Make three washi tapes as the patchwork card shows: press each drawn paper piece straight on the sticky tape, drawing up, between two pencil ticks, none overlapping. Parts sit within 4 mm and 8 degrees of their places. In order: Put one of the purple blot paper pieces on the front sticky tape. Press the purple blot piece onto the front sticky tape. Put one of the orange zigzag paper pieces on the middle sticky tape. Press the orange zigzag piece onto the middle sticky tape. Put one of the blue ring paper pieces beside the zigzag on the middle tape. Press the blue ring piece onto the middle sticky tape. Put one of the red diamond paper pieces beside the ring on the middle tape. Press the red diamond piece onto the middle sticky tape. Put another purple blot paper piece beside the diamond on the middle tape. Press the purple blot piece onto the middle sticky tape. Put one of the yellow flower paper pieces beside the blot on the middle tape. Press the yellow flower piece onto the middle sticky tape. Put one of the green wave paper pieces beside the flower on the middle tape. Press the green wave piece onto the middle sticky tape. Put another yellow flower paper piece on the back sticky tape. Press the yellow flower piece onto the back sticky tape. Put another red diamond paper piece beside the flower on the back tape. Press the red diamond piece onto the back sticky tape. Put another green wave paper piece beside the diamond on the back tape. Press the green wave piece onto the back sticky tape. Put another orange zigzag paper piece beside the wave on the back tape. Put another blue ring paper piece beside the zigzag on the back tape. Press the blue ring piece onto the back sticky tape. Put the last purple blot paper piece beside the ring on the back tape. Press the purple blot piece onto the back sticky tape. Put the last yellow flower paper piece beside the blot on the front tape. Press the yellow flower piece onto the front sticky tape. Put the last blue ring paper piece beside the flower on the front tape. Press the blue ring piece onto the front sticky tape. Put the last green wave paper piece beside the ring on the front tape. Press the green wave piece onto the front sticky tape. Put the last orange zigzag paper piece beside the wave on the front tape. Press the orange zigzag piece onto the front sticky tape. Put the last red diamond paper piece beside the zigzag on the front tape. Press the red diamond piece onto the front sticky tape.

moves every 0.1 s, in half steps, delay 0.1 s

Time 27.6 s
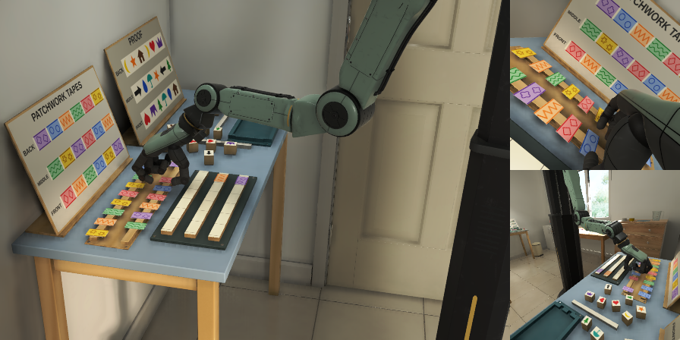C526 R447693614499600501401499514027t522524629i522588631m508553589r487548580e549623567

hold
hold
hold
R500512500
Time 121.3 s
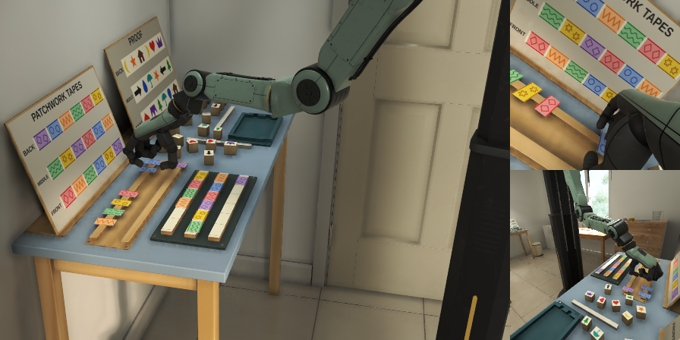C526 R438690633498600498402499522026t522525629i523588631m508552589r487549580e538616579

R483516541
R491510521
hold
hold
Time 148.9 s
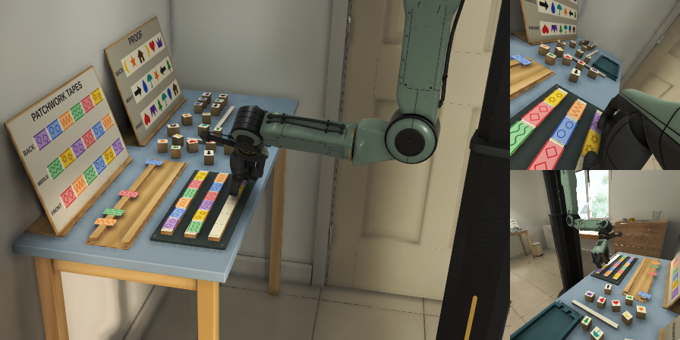C526 R495693611486599506523497597026t522525629i522588630m508552589r487549579e580629548

R503504535
R501508510
R500510500
R501510498
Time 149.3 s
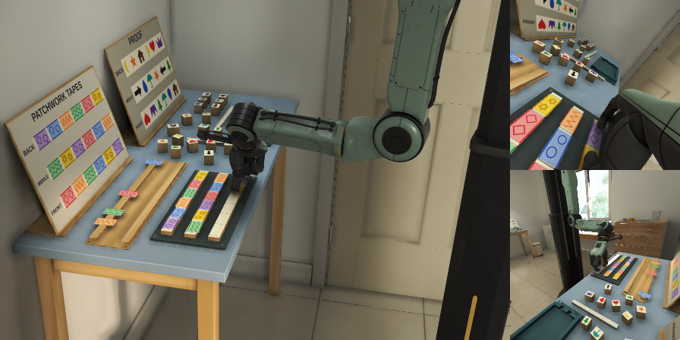C526 R496694619493599507522495597026t522525629i522588630m508552589r487549579e576629550

hold
R500508500501502498500
Rt499499501
hold
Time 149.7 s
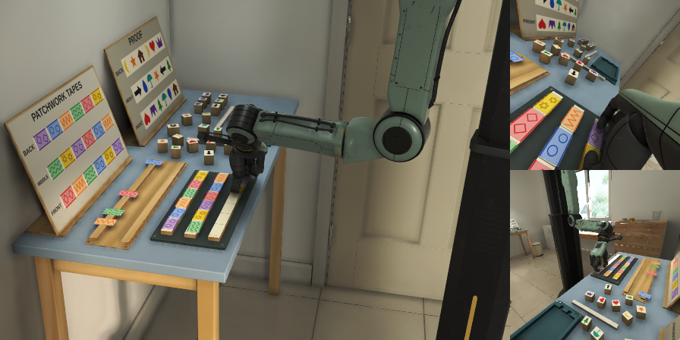C526 R496694619492599507522495597026t522525628i522588630m508552589r487549579e575629550

R498502503500496500500t500499502
R487488508501488498500
R469476518501476498500
R446474532501460498500
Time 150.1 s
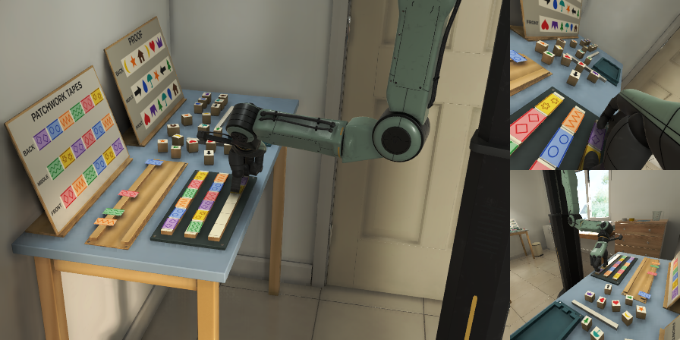C526 R494693619493600507519495598026t522525629i522588630m508552589r487549579e575629550

R430480541502448497500t500500499
R426486545502442497500
R423492545501440496500
R424496543499442497500
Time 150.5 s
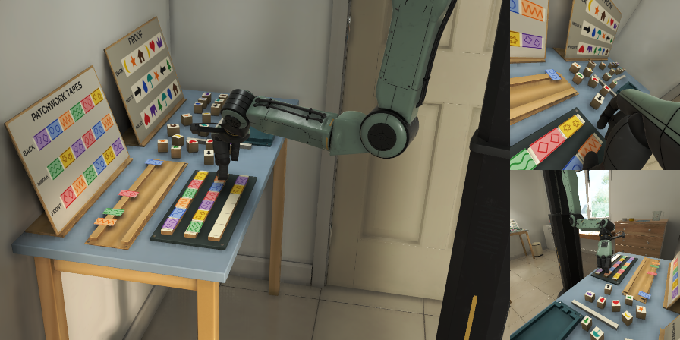C526 R481689627494600505482494598027t522524629i522588630m508552589r487549579e569628554

R427498543501446498500
R430500541501448498500
R432500539500448500500
R432502539498448499500
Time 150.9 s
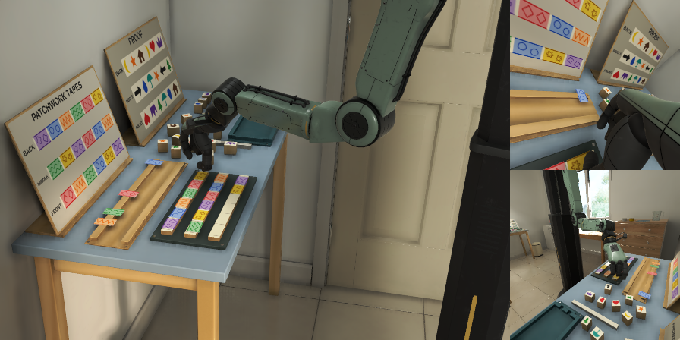C526 R466689635495600503448495585027t522524628i522588630m508552589r487549579e558626563

R434506538499450497500
R437506538501452498500
R443506532500458500500
R452504526500464500500
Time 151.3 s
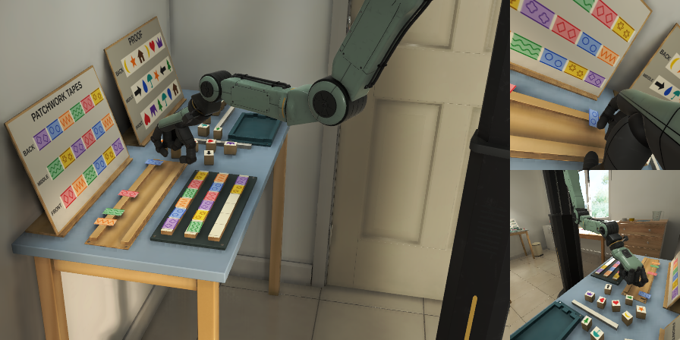C526 R450690645498600501417497555027t522524628i522588630m508552589r487549579e544619577

R457506522498466499500
R461508523498470499500
R468510520500476500500
R475510512500482500500
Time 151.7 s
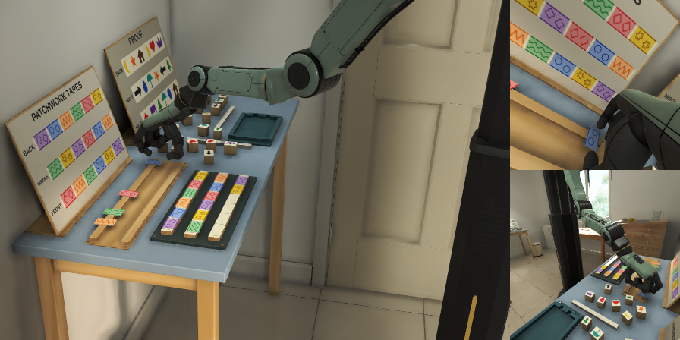C526 R440691650499600500405499532027t522524628i522588630m508552589r487549579e532609590

R487504506500490500500
R496500502
hold
hold
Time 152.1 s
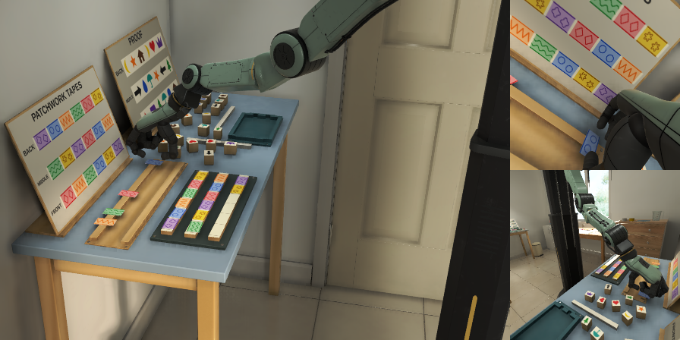C526 R437693652499600500403499524027t522524628i522588630m508552589r487549579e526602596

R502514501
R502524501
R500518500500502500500
R497508501
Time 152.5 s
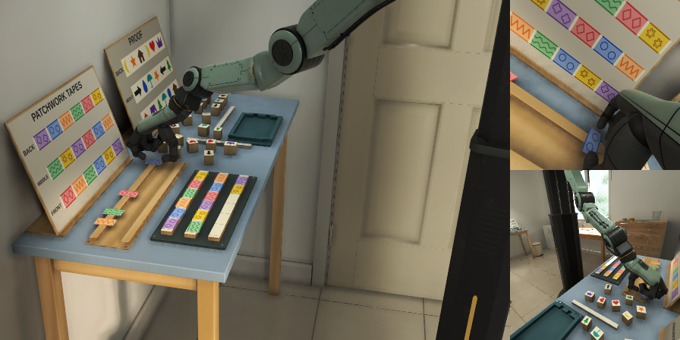C526 R437695652499600500403499524027t522524628i522588630m508552589r487549579e525600598

hold
hold
hold
Rt500503500i500497500
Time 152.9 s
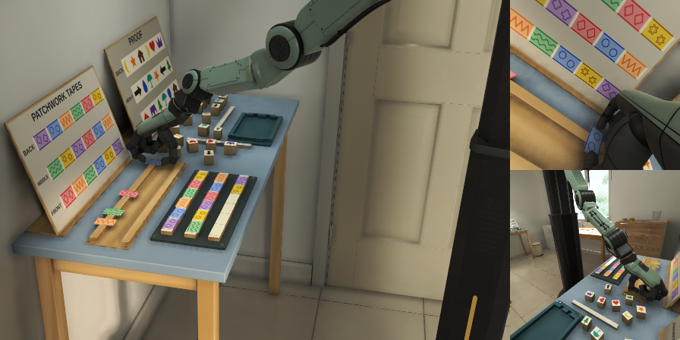C526 R437697652499600500403499525027t522524628i522588630m508552589r487549579e524598598

Rt500505500i500495500
hold
Rt500503500i500495500
Rt500498500i500499500
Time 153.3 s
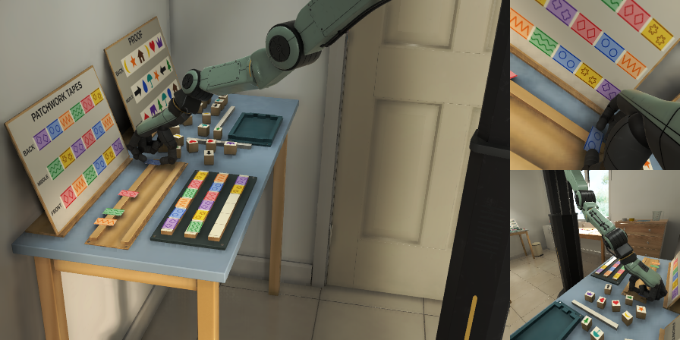C526 R437697652499600500403499525021t522528629i522584630m508552589r487549579e524599598

Rt500499499i500499499m500500498r500500498
Rm500500497r500500497
Rt501502500i500499500m500500496r500500497
R500496500m500500497r500500497
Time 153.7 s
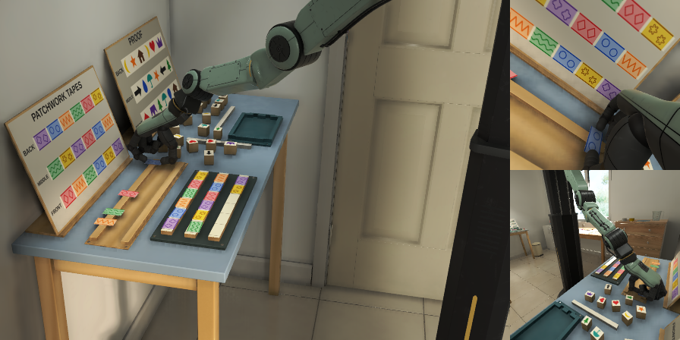C526 R437697652499600500403499525022t522527628i523583630m508552587r487549577e524599598

R500494500i500498500m500500498
R505492496500502500500
R511486490499508502500m500500499
R515482484499512502500
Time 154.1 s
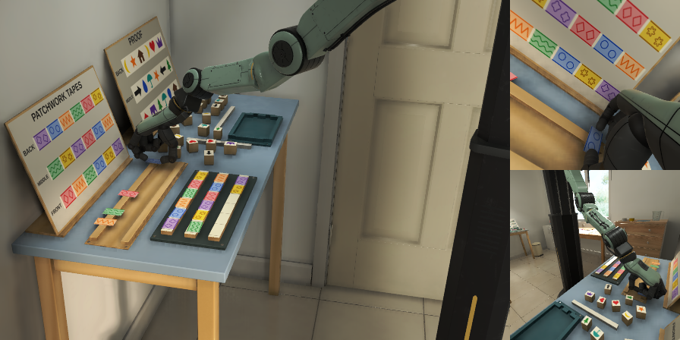C526 R437695652499600500403499526021t523528629i523583631m508552584r487549575e525601597

R520482480499516502500
R527486473498522503500
R534490467498526503500
R535492465498528503500
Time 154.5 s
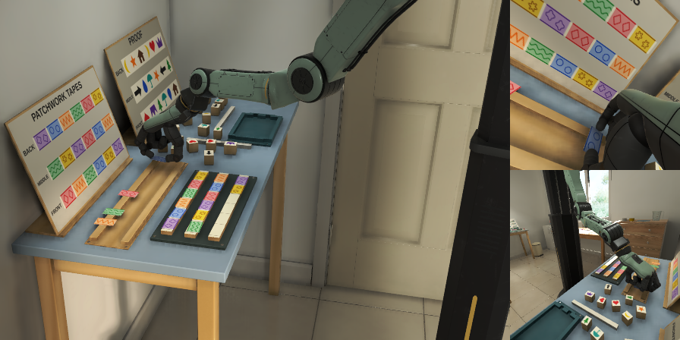C526 R442692648497600499407498537021t523528629i523583631m508552584r487549575e535612586

R540492461498530503500
R548494452497538505500
R556496443496544507500
R560496441496546507500
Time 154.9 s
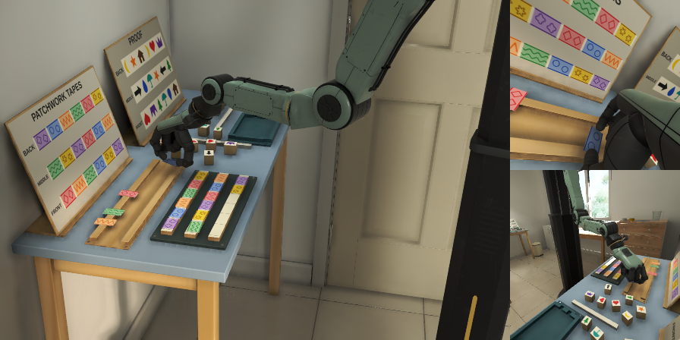C526 R452690637493600498422495562021t523528629i523583631m508552584r487549575e548622573

R560496441495548504500
R560500441495548504500
R560502441497546505500
R561502440497546505500
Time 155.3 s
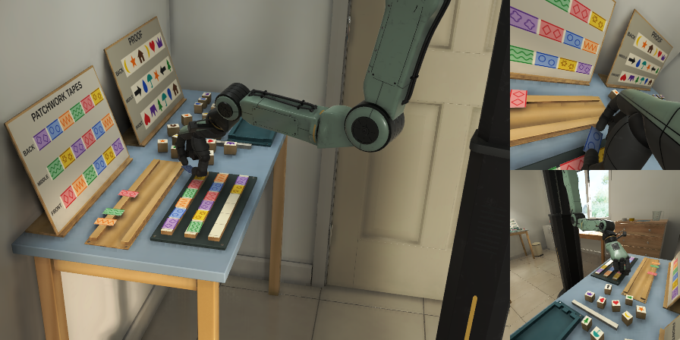C526 R465689624487599499449495586021t523528629i523583631m508552584r487549575e563627558

R562504438494548506500
R562506438494550506500
R563506436494552506500
R564508434494552506500
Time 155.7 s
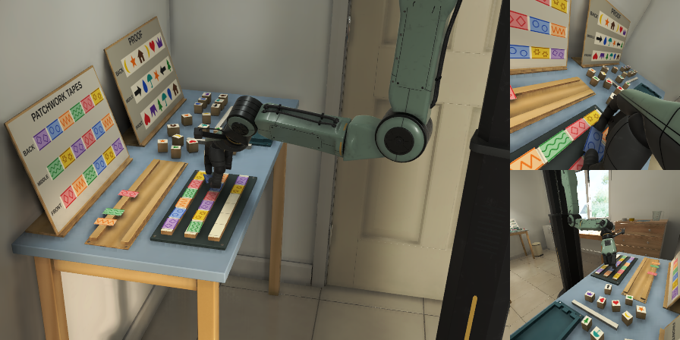C526 R477689613482598501480496598021t523528629i523583631m508552584r487549575e577629550

R563512436495550504500
R549514451496540502500
R532514469497526501500
R513510484496512499500
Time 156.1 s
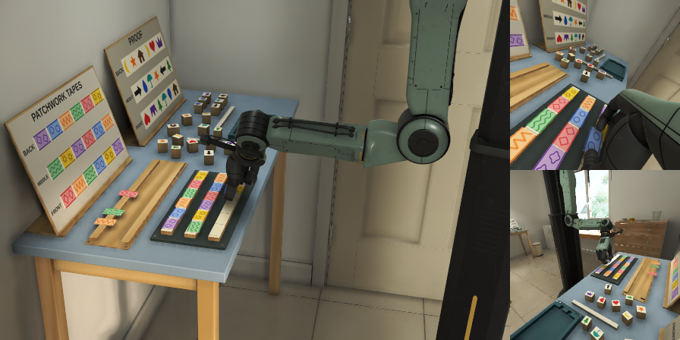C526 R491691600478597506518498598021t523528629i523583631m508552584r487549575e585628547

R503506495
hold
hold
R498508499499504494500
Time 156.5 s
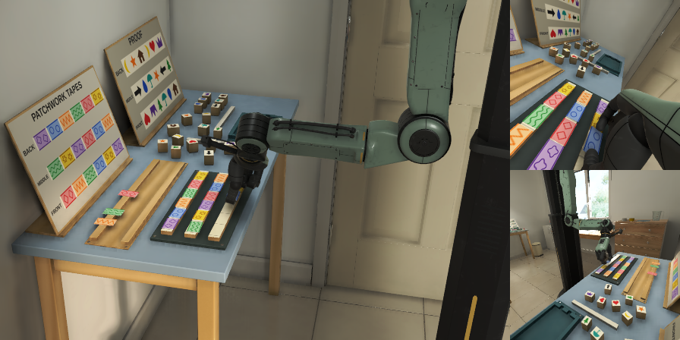C526 R492692599479598505521500598021t523528629i523583631m508552584r487549575e586628548

R497514498498508492500
R496512499
R498508499499502497500
hold
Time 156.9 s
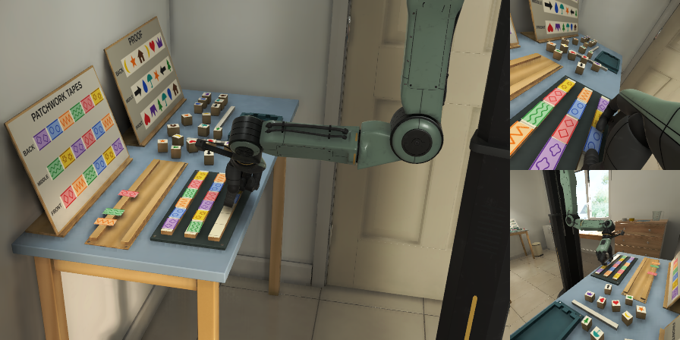C526 R492694598483598505525500597020t523528629i523583631m508552584r487549575e582629548

hold
hold
R499502502
Rt500501499i501497499
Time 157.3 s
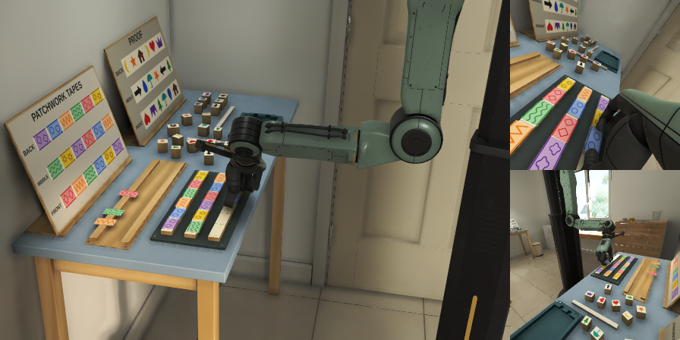C526 R492694598483598505525500597020t523528629i523583631m508552584r487549575e582629548

Rt499500500i500499500m500500501r500500501
Rt500498500i500502500m500500504r500500503
R500502500t499496500i499504500m500500506r500500505
Ri500505500
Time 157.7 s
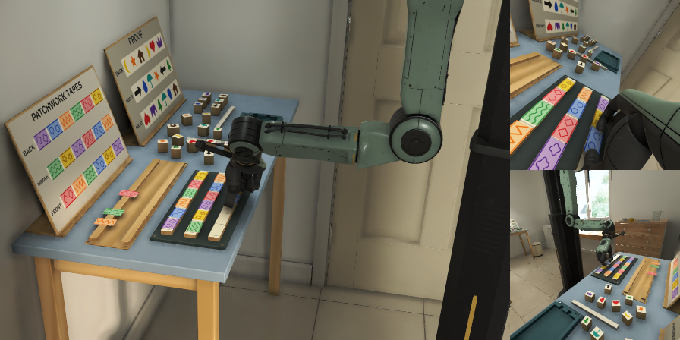C526 R492694598483598505525500597022t522527628i523584631m508552586r487549577e582629548

hold
R500500500i499503500
R500492500501500498500
R500486500503500495500i499502500
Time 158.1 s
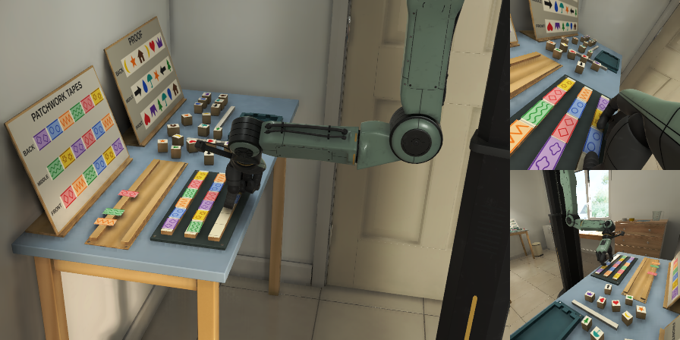C526 R492694598483598505525499597027t522524629i522588630m508552590r487549580e582629548

Ri500500501
Ri500499500
R500500500
hold
R501500506501500498500
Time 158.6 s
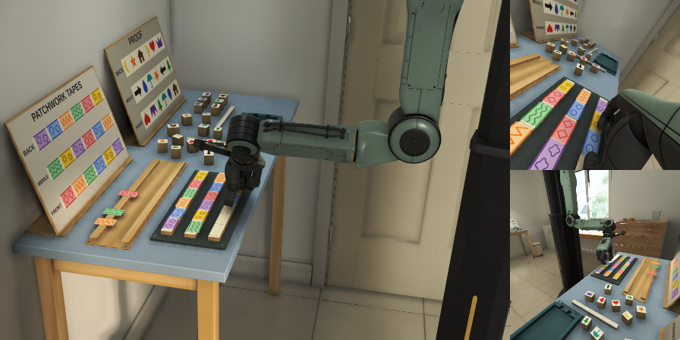C526 R492693598485599506525497597027t522524629i522588630m508552590r487549580e581629549

R504500531501500491500
R506500554503502485500
R504502541502502489500
R502506516
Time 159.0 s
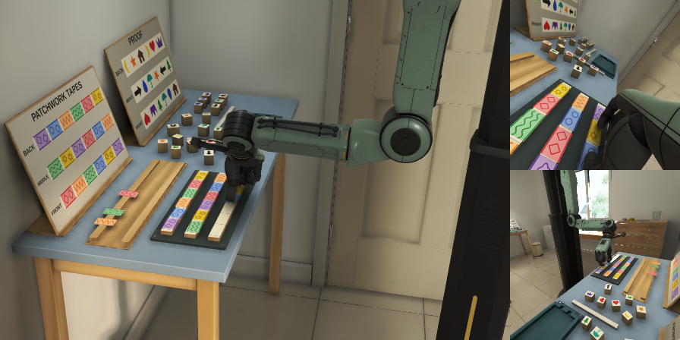C526 R493693606492599508526495597027t522524629i522588630m508552590r487549580e578629549

R502510501
R501510498
hold
R500506500
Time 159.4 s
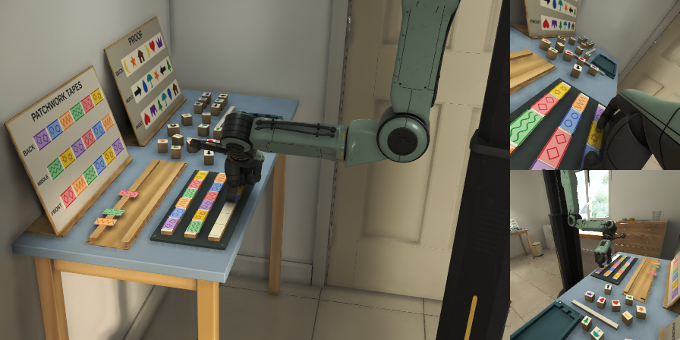C526 R493694606493599508526494597026t522525628i522588630m508552590r487549580e576629550

hold
Rt501500501
R498502499501498498500
R486490496501490498500t501499502
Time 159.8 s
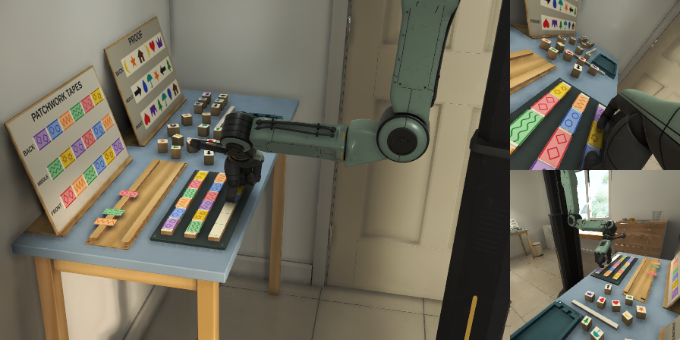C526 R493694606493599507525495597026t522525628i522588630m508552590r487549580e576629550

R466478490501478498500
R438474481501460498500
R415476473501444496500t500500499
R393484466501430496500
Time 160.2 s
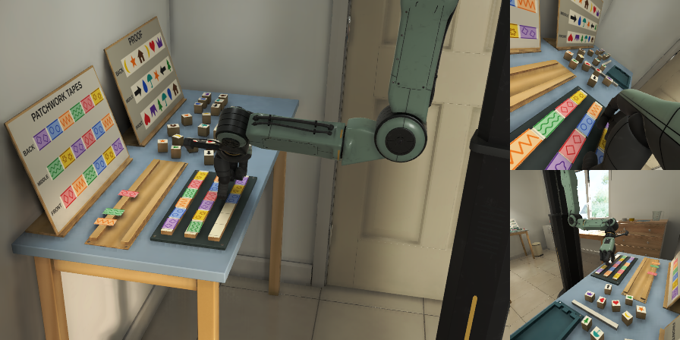C526 R486691604493600507508494599027t522524630i522588630m508552590r487549580e575629550

R381492463501422496500
R381496463499422497500
R389500466499426497500
R395502467499430497500
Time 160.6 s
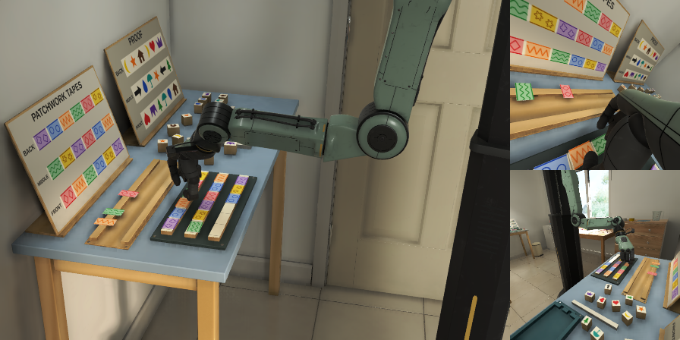C526 R459689595495600503448495585027t522524628i522588630m508552590r487549580e566628552

R401504469499436497500
R404506471498438499500
R406508472498438499500
R409510471498440499500
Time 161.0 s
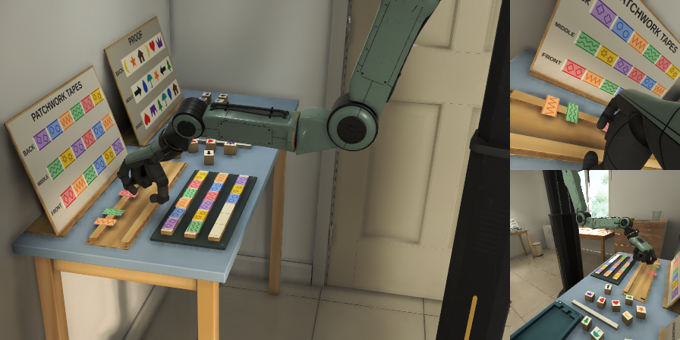C526 R437690588498600502414497551027t522524628i522588630m508552590r487549580e552626555

R424512477498450499500
R448512485498466499500
R472510491497480501500
R491504496
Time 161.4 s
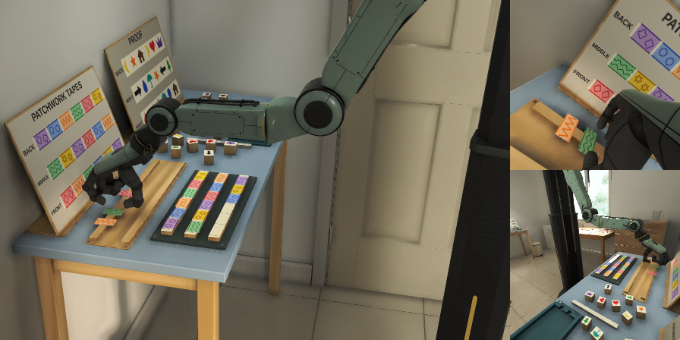C526 R423693584500600501402499521027t522524628i522588630m508552590r487549580e536620560

hold
hold
R500502500
R498514499
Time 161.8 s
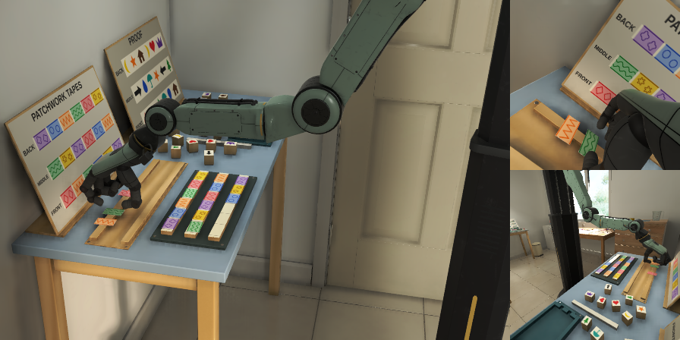C526 R422693583499600500402499519027t522524628i522588630m508552590r487549580e535619561

R501526498
R501520498
R500508500
hold
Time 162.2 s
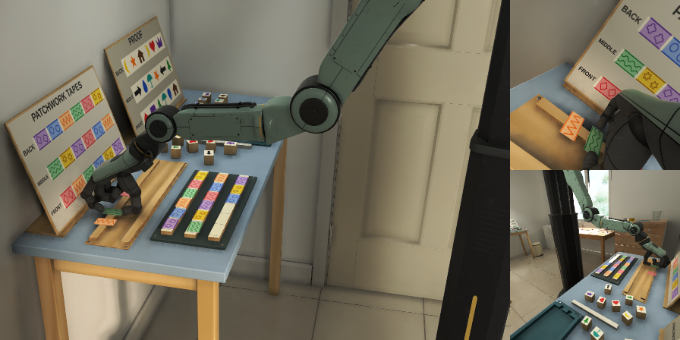C526 R422697583499600500402499519027t522524628i522588630m508552590r487549580e534619561

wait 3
Rt500502500i500498500
Rt500505500i501495500
hold
Rt500504500i501495500
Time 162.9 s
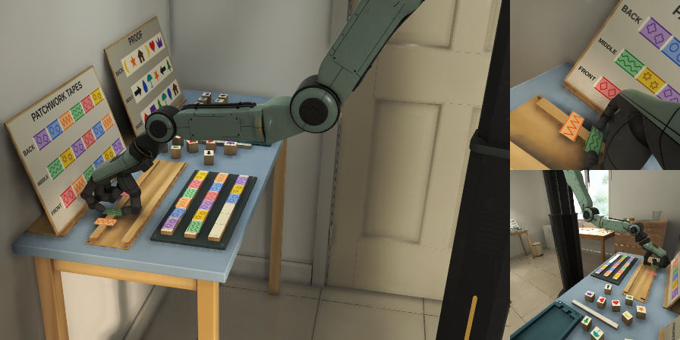C526 R422697583499600500402499519025t522525628i522587630m508552590r487549580e534619561

Rt500499500i500499500
R500502500t500499500m500500497r500500498
Rr500500496
R500500500m500500496
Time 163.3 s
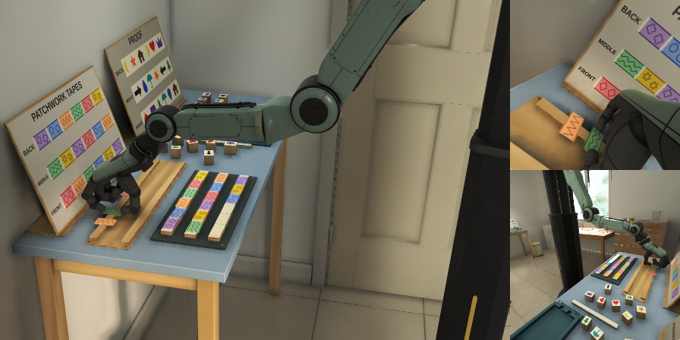C526 R422697583499600500402499519021t522527629i523583630m508552589r487549579e534619561

R500498500t500501500m500500497r500500497
R500496500m500500497
R503492499500502500500t500502500i500498500
R519482500500514500500
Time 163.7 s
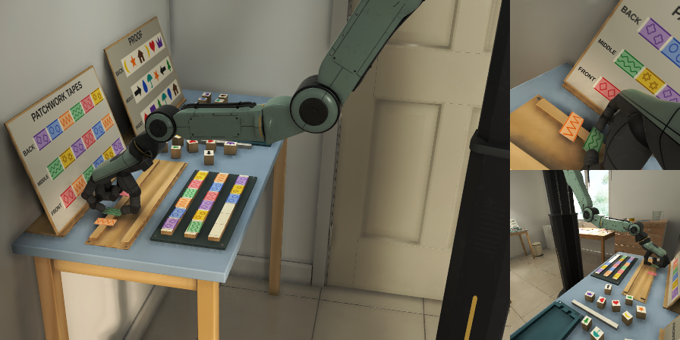C526 R422696583499600500402499519021t522528629i523584630m508552585r487549575e534619561

R539472502498526503500i500497499
R563474503497540505500t500502499
R577482503496550507500r500501499
R583488504496556507500
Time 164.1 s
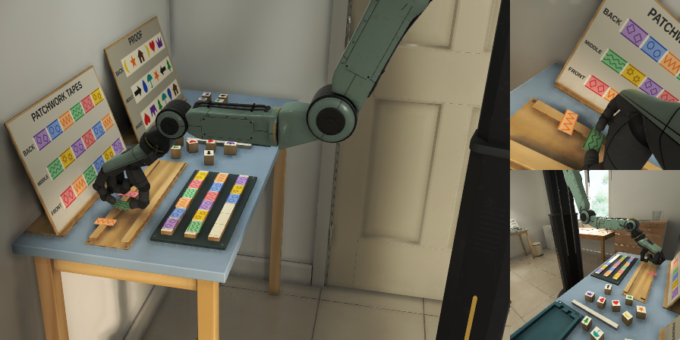C526 R430691583496600499407497537019t522529629i523582630m508552584r487549575e545623557

R583494504496556507500t500501500i500499500
R576498504497552505500i500499501m500500506r500499506
R544500502499530502500t500504501i500498501
R513500502t500502500i500499500m500500503r500499503
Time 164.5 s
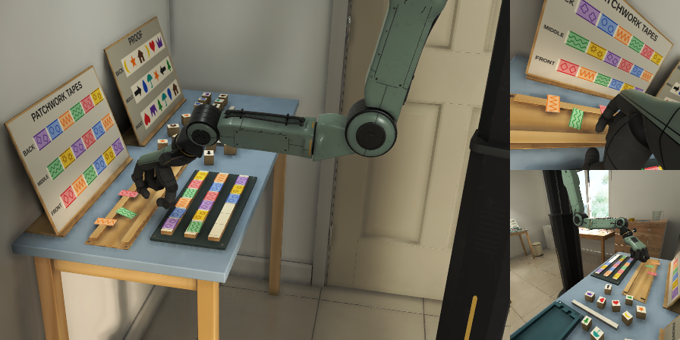C526 R447689584490599498430494571017t522530628i523580630m508552585r487549575e562628552

Rt500501500i500499500m500501501r500500501
R497500501500498500500i500501500
R496492499502490501500m500500501
R493484500504478501500
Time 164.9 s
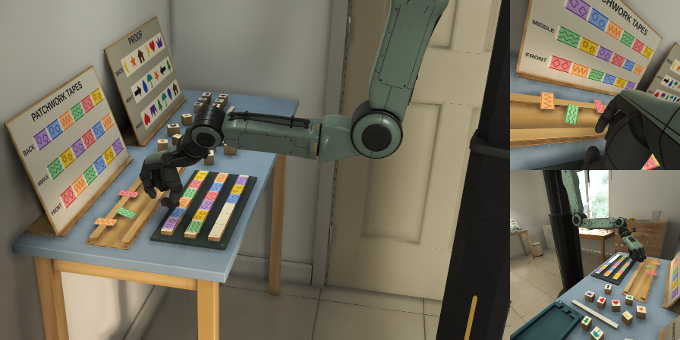C526 R449689584490599498433494574015t522532628i523579630m508552589r487548579e563628552

R488486500504464501500
R483492501507454500500
R479496499507452500500
R479496499506452502500
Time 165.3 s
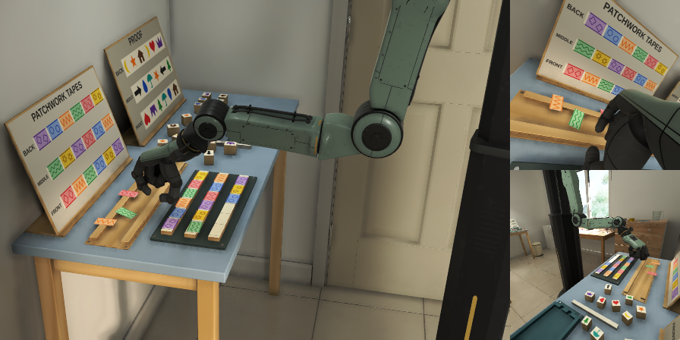C526 R447687584490599499419492558015t522532629i523580630m508552590r487549580e564628553

R481498500508452503500
R483498501508454503500
R483500501507454500500
R481500500507452500500
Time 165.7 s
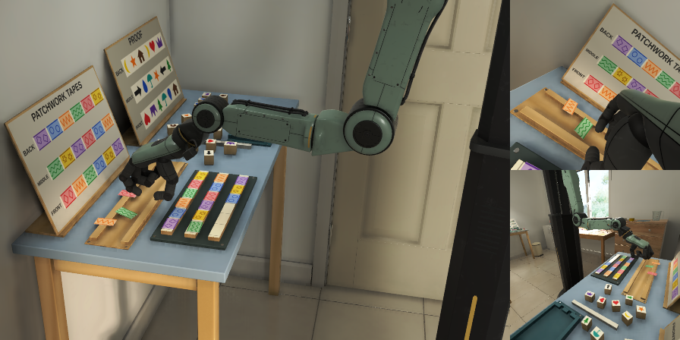C526 R442686584489599502403489520015t522532629i523580630m508552590r487549580e560627555

R481504500507450500500
R481504500506450502500
R481502500506450502500
R481504500509446501500
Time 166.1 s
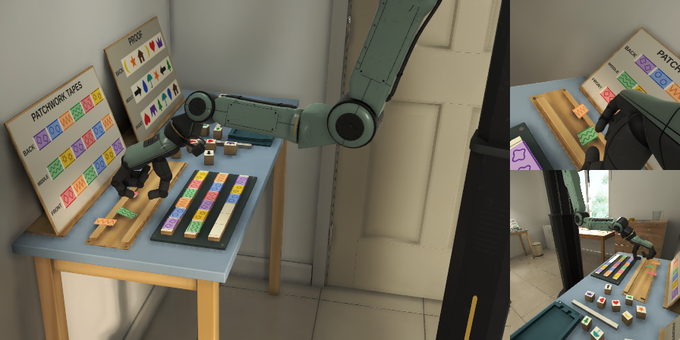C526 R438687584488599503401488487015t522532629i523580630m508552590r487549580e553625560

R478506500510440499500
R476508501510438499500
R476508501509438501500
R478510500509442501500
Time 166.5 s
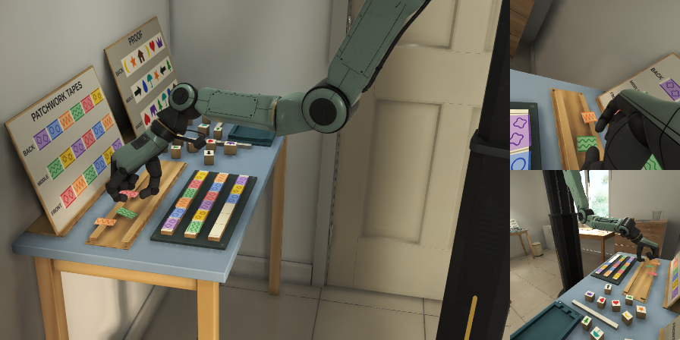C526 R433688584486599504419491442015t522532629i523580630m508552590r487549580e539620567

R478510500509446501500
R481514500507454500500
R486516500506466499500
R493512500503480499500
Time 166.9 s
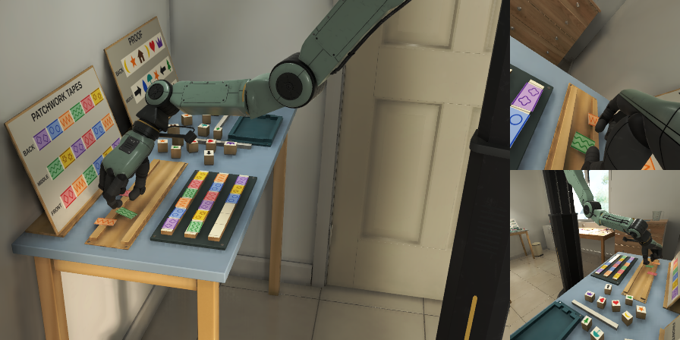C526 R428691584483598504449495414015t522532629i523580630m508552590r487549580e523609575

hold
hold
hold
hold
